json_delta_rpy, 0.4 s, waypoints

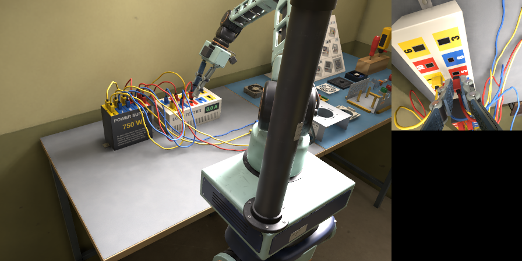R 563 -138 136, 2 53 -85, -100 0 -2, 15. Base. Camera -370 523 717, 67 -49 -55, -56 -82 4

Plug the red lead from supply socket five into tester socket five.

{"arm": {"position": {"x": -0.1, "y": -0.1, "z": -7.0}, "rotation": {"roll": -0.2, "pitch": 0.5, "yaw": 0.0}, "grip": 0.06}, "base": {"forward": 0.1, "left": 0.0, "turn_left": 0.0}}
